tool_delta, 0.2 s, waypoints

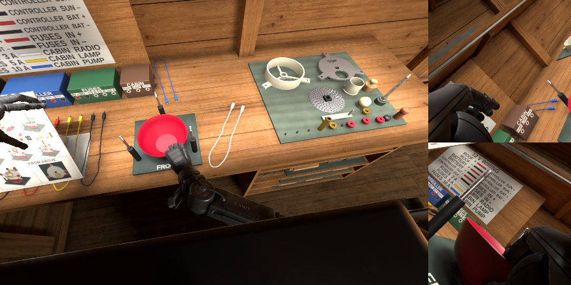R -145 569 279, -35 74 58, -40 -68 62, 2, tips 13 31 105, 17 46 105, 3 44 105, -10 47 102, -23 58 92. L -410 343 243, 16 91 39, -33 42 -84, 81, tips 13 10 103, 18 -89 104, 3 -90 105, -11 -90 102, -24 -88 86. Base. Camera 1444, 0 87 50, 100 0 0

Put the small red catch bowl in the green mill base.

R499500500500502500503t500498499i500502499m500502499r500503500l500503500 L500499500500500500500 B500500500
